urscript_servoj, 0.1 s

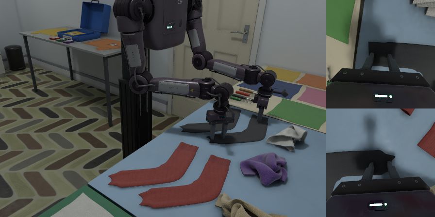R joints 5 -1 -24 89 19 -94 46, 452 -85 801, 0 0 -100, -66 -75 0, 40. L joints 17 -1 -4 74 12 -91 5, 536 213 799, -1 0 -100, 22 -98 -1, 40. Torso joints 805. Base. Camera 855 -1029 1425, -54 72 -45, 79 61 2
servoj([0.0866, -0.0197, -0.4275, 1.5462, 0.3400, -1.6356, 0.8050]) # right
rq_move(163) # right
servoj([0.2891, -0.0115, -0.0656, 1.2963, 0.2008, -1.5912, 0.0868]) # left
rq_move(163) # left
set_torso([0.805])
set_base([0.000, 0.000, 0.0000])

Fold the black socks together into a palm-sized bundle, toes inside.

servoj([0.0830, -0.0261, -0.4224, 1.5253, 0.3384, -1.6096, 0.8024]) # right
servoj([0.2892, -0.0143, -0.0614, 1.2761, 0.1986, -1.5681, 0.0858]) # left
set_base([0.000, 0.000, 0.0002])
